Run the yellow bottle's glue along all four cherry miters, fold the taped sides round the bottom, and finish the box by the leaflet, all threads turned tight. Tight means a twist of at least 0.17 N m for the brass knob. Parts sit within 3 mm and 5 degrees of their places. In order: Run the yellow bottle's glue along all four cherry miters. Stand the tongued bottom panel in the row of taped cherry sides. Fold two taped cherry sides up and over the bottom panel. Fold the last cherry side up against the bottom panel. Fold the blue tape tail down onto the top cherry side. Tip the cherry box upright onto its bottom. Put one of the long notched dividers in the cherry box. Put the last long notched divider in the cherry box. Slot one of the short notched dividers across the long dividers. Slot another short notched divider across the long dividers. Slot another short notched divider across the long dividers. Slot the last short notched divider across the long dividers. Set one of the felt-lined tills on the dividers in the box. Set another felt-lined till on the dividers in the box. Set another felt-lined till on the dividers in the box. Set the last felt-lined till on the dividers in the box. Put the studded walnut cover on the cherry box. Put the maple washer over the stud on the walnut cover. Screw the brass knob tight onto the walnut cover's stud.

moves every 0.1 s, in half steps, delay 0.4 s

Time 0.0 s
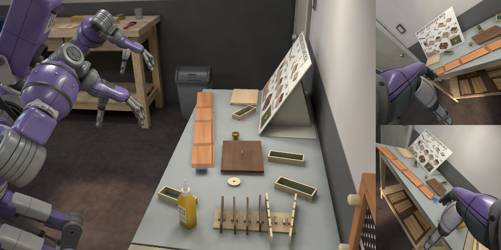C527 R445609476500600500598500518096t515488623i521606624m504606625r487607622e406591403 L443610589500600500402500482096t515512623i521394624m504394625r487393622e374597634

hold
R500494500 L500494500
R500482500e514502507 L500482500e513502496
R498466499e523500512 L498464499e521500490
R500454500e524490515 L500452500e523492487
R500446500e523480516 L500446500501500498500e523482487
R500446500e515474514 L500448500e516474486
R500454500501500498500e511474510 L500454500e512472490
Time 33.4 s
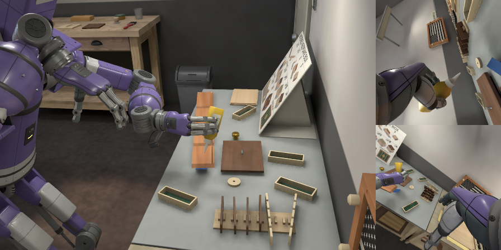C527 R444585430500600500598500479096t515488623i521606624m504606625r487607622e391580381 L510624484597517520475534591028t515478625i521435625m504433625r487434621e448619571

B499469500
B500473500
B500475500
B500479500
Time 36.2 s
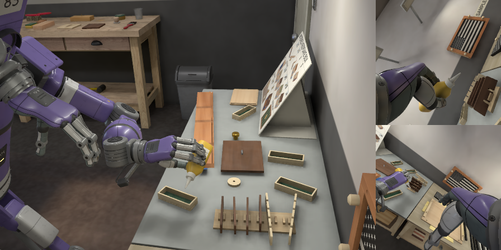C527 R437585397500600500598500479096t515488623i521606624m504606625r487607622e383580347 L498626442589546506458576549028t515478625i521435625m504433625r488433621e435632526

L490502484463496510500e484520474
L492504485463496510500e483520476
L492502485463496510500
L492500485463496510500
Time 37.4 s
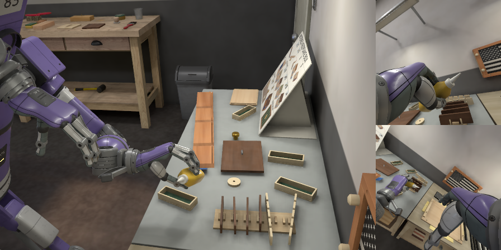C527 R437585397500600500598500479096t515488623i521606624m504606625r487607622e383580347 L493627431577556470437574477028t514478625i521435625m504433625r488433621e424644510

L492504485463496510500
L492504485462496512500
L492504485462496512500
L492504485465496511500e487504482
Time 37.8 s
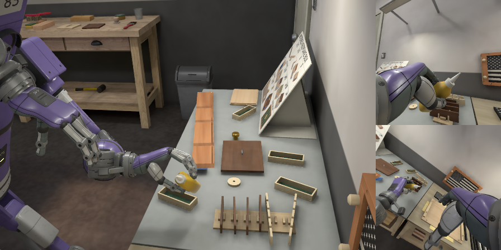C527 R437585397500600500598500479096t515488623i521606624m504606625r487607622e383580347 L491628427574553458433560456028t515478625i521435625m504433625r488433621e420647505

L490504484465496511500e503496490
L492504485463494510500e506494492
L490506484462494512500e510492494
L490508484462496512500e514490498
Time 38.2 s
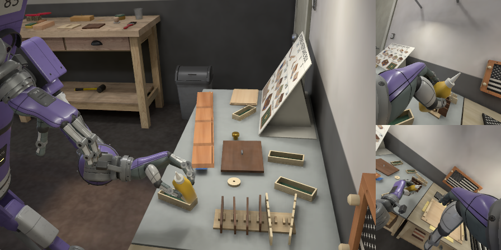C527 R437585397500600500598500479096t515488623i521606624m504606625r487607622e383580347 L490629423571545447430540441028t515478625i521435625m504433625r488433621e415650499

L492516485465496511500e505494498
L495534488473496509500e489506499
L494550490480498508500e478514500
L496538495489500503500e483512502
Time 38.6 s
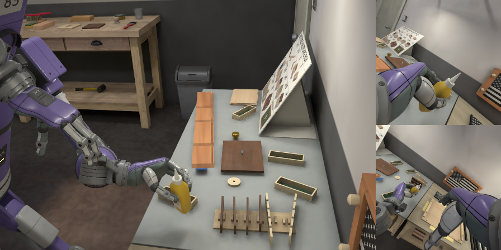C527 R437585397500600500598500479096t515488623i521606624m504606625r487607622e383580347 L488630419570535438430517430028t515478625i521435625m504433625r488433621e416649497

Le495504502
hold
hold
hold
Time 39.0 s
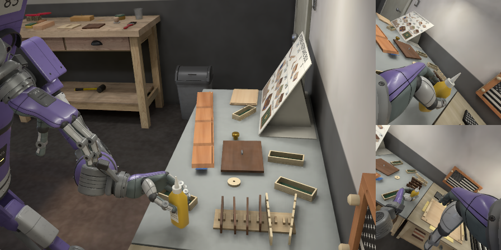C527 R437585397500600500598500479096t515488623i521606624m504606625r487607622e383580347 L486637417570527434431499427028t515478625i521435625m504433625r488433621e415649497

hold
L500516500499498502500e507496504
L500532500500498504500e513494509
L500532500e510496507
L502522501t502489498i500507498e502500505
L500512500t501496499i500503499m500501500
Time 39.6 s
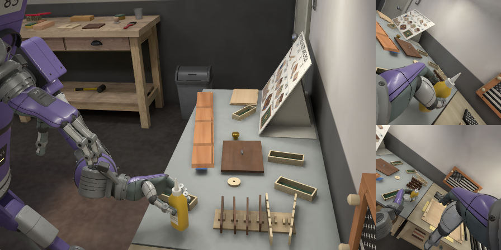C527 R437585397500600500598500479096t515488623i521606624m504606625r487607622e383580347 L486638417570527434431499427028t515478625i521435625m504433625r488433621e414650497

Lt500501500i500499500m500499500r500499500
Lt500501500i500499500m500498500r500498500
Lt500502500i500498500m500497500r500497500
Lt500502500i500498500m500497500r500497500
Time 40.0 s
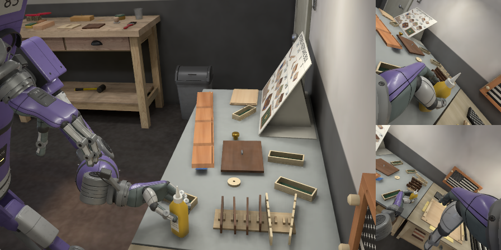C527 R437585397500600500598500479096t515488623i521606624m504606625r487607622e383580347 L486643417570528434432498427029t515478625i521435625m504433625r488433621e415649498

Lt500505500i500493500m500495500r500494500
Lt500508500i500488500m500490500r500490500
Lt500505500i500490500
hold
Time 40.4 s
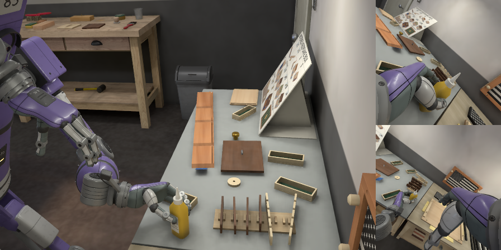C527 R437585397500600500598500479096t515488623i521606624m504606625r487607622e383580347 L486644417570528434432498427033t515480625i521433625m504431625r488431621e415649499

hold
Lt500499500
hold
hold
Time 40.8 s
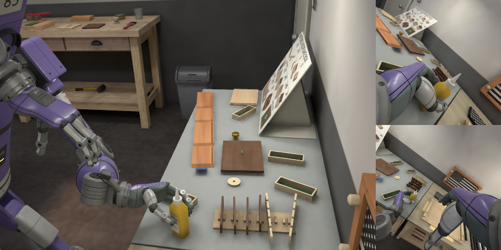C527 R437585397500600500598500479096t515488623i521606624m504606625r487607622e383580347 L486644417570528434432498427049t515486625i521422626m504422625r488422621e415649499

L479480519t500505500i500495500m500495500r500495500
L459462540t500510500i500489500m500490500r500489500
L451454551t500515500i500485500m500485500r500484500e492514538
L456458547t500516500i500484500m500484500r500484500e493510535
L472474528i500490500e496506521
L490490511
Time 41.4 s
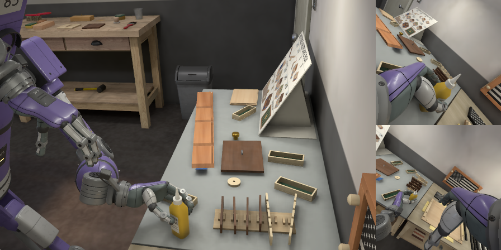C527 R437585397500600500598500479096t515488623i521606624m504606625r487607622e383580347 L485642418570528434432498427051t515486625i521420626m504420625r488420621e415650500

hold
hold
hold
Lt500501500i499499500m500506500r500501500
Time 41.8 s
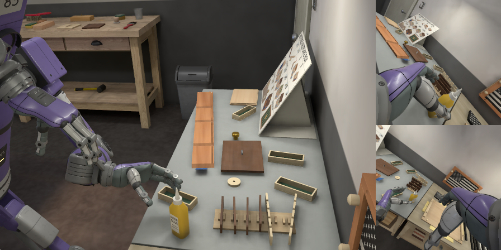C527 R437585397500600500598500479096t515488623i521606624m504606625r487607622e383580347 L476634427570528434432498427088t515505625i521401626m504402625r488401622e413652506

Lt500503499i497497499m500528493r500518499
Lt500505499i495495499m501550472r501548483
Lt500505498i495495498m502547457r502556459
Lt501504499m501528458r502539447
Lm500509478
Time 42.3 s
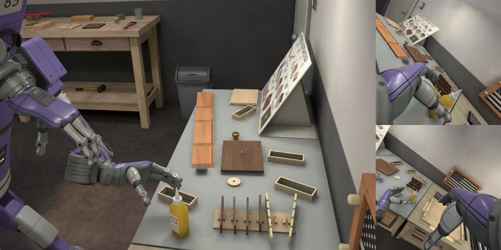C527 R437585397500600500598500479096t515488623i521606624m504606625r487607622e383580347 L476634427570528434432498427090t515506625i521400626m504404625r488401622e413652506

Lm501502490
Lm501500496r500500495
hold
Rm500499500
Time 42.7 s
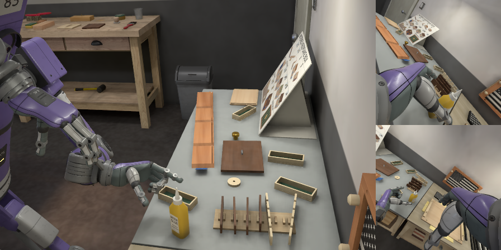C527 R437585397500600500598500479096t515488623i521606624m504606625r487607622e383580347 L476634427570528434432498427071t515512623i515395624m505456581r490460576e413652506

Ri498500500m500485500r500492501
Ri496500500m500453485r500462496
Ri495500500m501444465r502437471
Ri496500500m502456453r502445450
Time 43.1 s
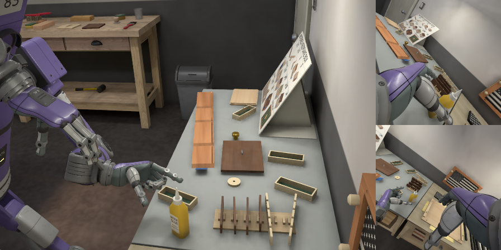C527 R437585397500600500598500479096t515488623i521606624m504606625r487607622e383580347 L476634427570528434432498427072t515512623i515395624m507456575r490460566e413652506

Rm502481463r503470453
Rr501494471
Rm501499493
Rr500501495
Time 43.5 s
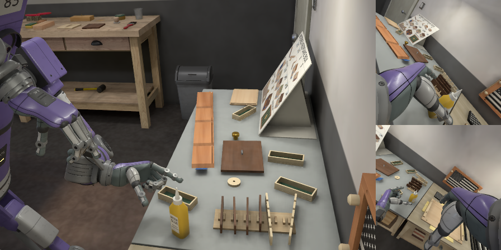C527 R437585397500600500598500479077t515488623i517605624m505554603r488555608e383580347 L476634427570528434432498427072t515512623i515395624m507456575r490460566e413652506

hold
B500502500
B501504500
B502506500
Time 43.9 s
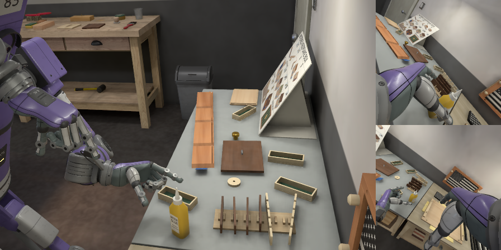C527 R437585397500600500598500479072t515488623i515605624m506544575r490540568e383580347 L476634427570528434432498427072t515512623i515395624m507456575r490460566e413652506

B503509500
B503512500
B504515500
B505517500
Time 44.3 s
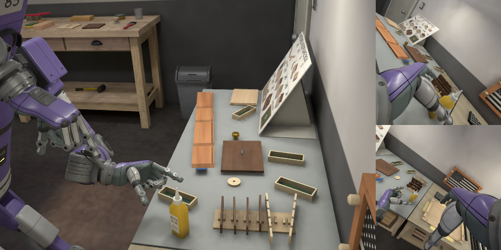C527 R437585398500600500598500479072t515488623i515605624m506544574r490540566e383580348 L476634428570528434432498427072t515512623i515395624m507456575r490460566e413652507

B506519500
B506521500
B506524500
B507526500
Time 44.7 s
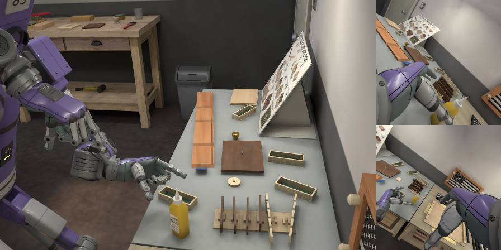C527 R440585402500600500598500479072t515488623i515605624m506544574r490540566e386580352 L479634433570528434432498427072t515512623i515395624m507456575r490460566e415652511

B508528500
B508529500
B509531500
B509533500
